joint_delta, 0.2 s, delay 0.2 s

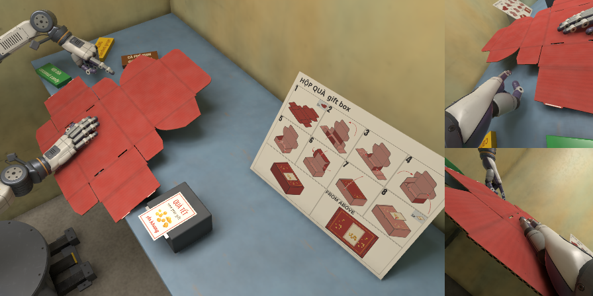R joints -2 17 -36 99 -68 -17 79, 524 -34 745, 70 23 -68, 63 27 73, 30, tips 53 105 74, 27 144 97, 4 154 101, -17 146 96, -40 124 84. L joints 29 20 -6 84 49 -76 -38, 630 230 818, 10 -9 -99, -72 68 -13, 0, tips 38 -83 86, 27 -143 97, 6 -40 64, -10 -38 59, -21 -38 55. Torso joints 668. Camera 572 -894 1604, 30 58 -76, 89 -46 -1

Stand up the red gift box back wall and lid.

R521501469427108455876501t501499500i500499502m500499502r499497503l500499501 L505494500481503512490500t500501500i500500500m500500500r500500500l501500500
